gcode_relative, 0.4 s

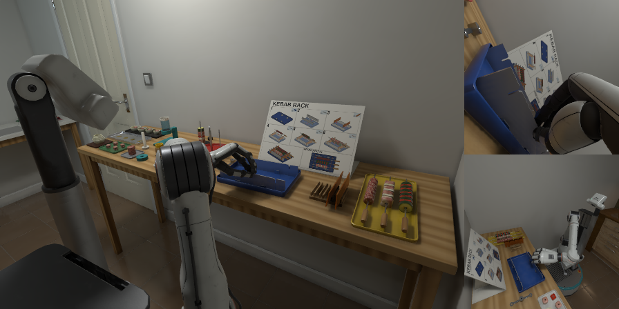R 583 164 65, 37 -67 -64, 83 -7 56, 0, tips 19 60 175, 30 74 178, 5 75 177, -17 66 170, -39 73 155. Base. Camera -237 -270 529, 79 49 -38, 50 -86 -7

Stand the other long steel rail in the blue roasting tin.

G91 G1 X0.2 Y-0.5 Z-8.7 A0.0 B0.0 C0.0 S0.6
M100 (thumb) 1.2 0.1 -0.1
